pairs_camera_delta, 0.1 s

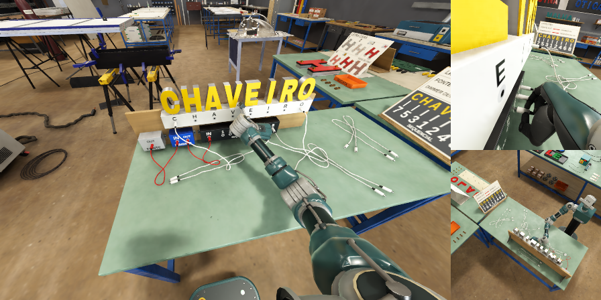R 180 -81 772, 9 23 97, 98 -17 -5, 0, tips 17 35 106, 19 56 108, 6 45 64, -11 42 57, -22 42 52. Base. Head -11 46. Camera 547, 0 -70 -72

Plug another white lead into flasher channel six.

position x=-1 y=-4 z=+2 rotation rx=-0.5 ry=+0.3 rz=+0.3 grip=-1 thumb thumb_x=+4 thumb_y=+22 thumb_z=-14 index index_x=+5 index_y=-21 index_z=-16 middle middle_x=+1 middle_y=+0 middle_z=-1 ring ring_x=+0 ring_y=+1 ring_z=-1 little little_x=+1 little_y=+0 little_z=+0 | base forward=+0 left=+0 turn_left=+0.0 | head pan=+0.1 tilt=+0.0
